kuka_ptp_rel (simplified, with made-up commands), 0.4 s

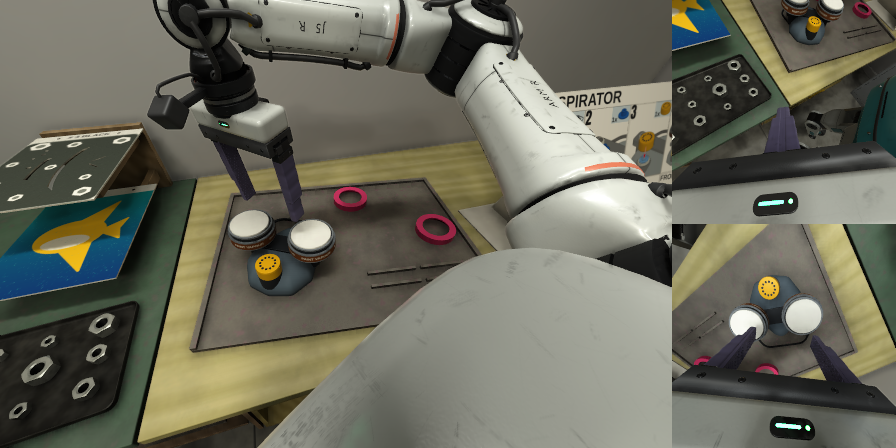R joints 113 40 -96 98 -76 103 133, 458 -218 141, 1 -13 -99, 97 24 -2, 103. L joints 25 66 -6 138 102 -81 8, 337 164 107, 19 -62 -76, -79 -56 26, 0. Torso joints 338. Base. Head -44 43. Camera 129 -58 412, 53 -51 -68, -69 -72 0

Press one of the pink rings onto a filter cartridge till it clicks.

R: PTP_REL {A1 0.06, A2 17.04, A3 3.20, A4 11.85, A5 -0.15, A6 2.98, A7 -29.51}
L: PTP_REL {A1 -0.07, A2 0.02, A3 0.05, A4 -0.01, A5 0.01, A6 0.02, A7 -0.04}
